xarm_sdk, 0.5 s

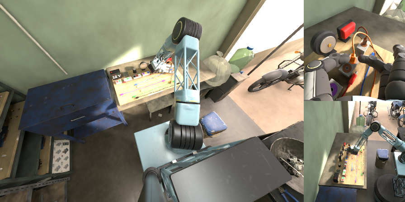R 840 -285 58, 47 -73 -49, -83 -56 4, 20, tips 0 -24 157, 30 109 169, 0 19 160, -30 109 169. Camera 4 181 848, 48 -17 -86, -33 -94 0
arm.set_servo_cartesian([840.4, -285.2, 57.5, 175.2, -60.7, -51.7])
arm.set_gripper_position(109)
arm.move_thumb(0.0, -23.6, 157.0)
arm.move_index(30.3, 109.2, 168.7)
arm.move_middle(0.0, 19.3, 159.8)
arm.move_ring(-30.3, 108.7, 169.2)

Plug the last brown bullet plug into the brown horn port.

arm.set_servo_cartesian([833.9, -277.8, 80.5, 175.0, -59.6, -51.5])
arm.set_gripper_position(107)
arm.move_thumb(0.0, -21.6, 158.0)
arm.move_index(30.3, 123.9, 157.4)
arm.move_middle(0.0, 20.4, 159.9)
arm.move_ring(-30.3, 124.3, 157.6)
